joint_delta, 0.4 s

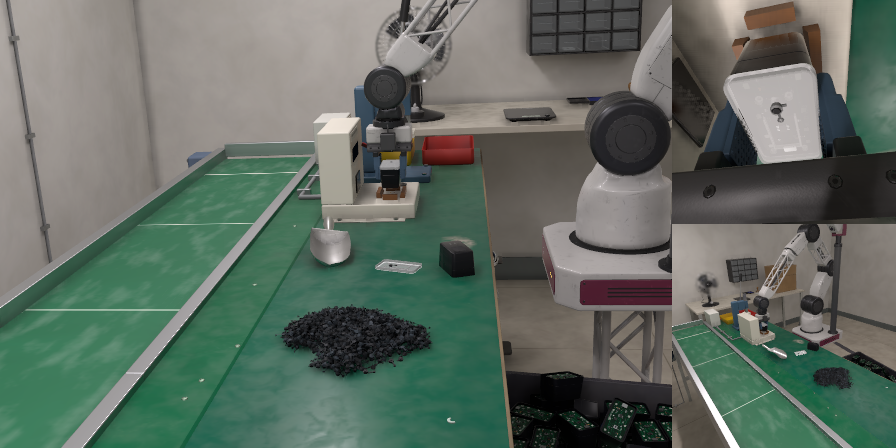R joints 3 -31 62 109 0 40 87, 504 -27 85, 0 0 -100, -100 0 0, 42. Camera 343 1723 479, 16 -95 -28, -99 -15 -6

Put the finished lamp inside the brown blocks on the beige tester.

R497506508498500487502484
